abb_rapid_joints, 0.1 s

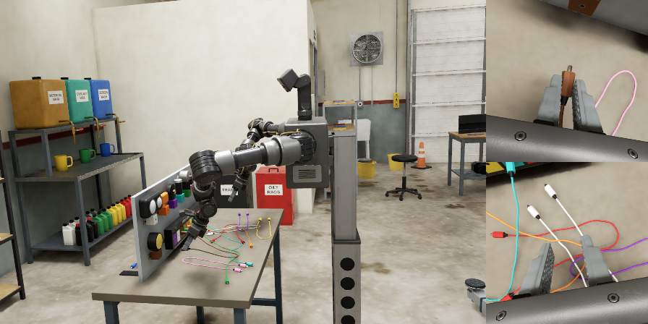R joints 94 52 -123 131 -55 -46 -20, 467 -319 985, 50 -1 -87, 0 -100 0, 33. L joints 87 31 -124 106 -43 -41 -23, 567 227 921, 52 -1 -85, 0 -100 1, 14. Torso joints 854. Base. Camera 23 1906 1584, 16 -97 -17, -99 -15 -5
T_ROB_R: MoveAbsJ [94.3,51.5,-123.2,131.3,-54.8,-45.9,-20.1], vmax, fine, tool0;
T_ROB_R: g_MoveTo 32.5;
T_ROB_L: MoveAbsJ [87.4,30.7,-124.4,106.4,-43.4,-41.1,-22.5], vmax, fine, tool0;
T_ROB_L: g_MoveTo 14.1;
Set_torso [854.2];
Set_base [0.0,0.0,0.0];

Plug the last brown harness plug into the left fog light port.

T_ROB_R: MoveAbsJ [94.2,51.7,-123.1,131.2,-54.7,-45.8,-20.5], vmax, fine, tool0;
T_ROB_L: MoveAbsJ [83.0,30.9,-123.3,96.7,-31.4,-41.0,-39.1], vmax, fine, tool0;
T_ROB_L: g_MoveTo 7.4;
Set_base [0.2,0.0,0.0];
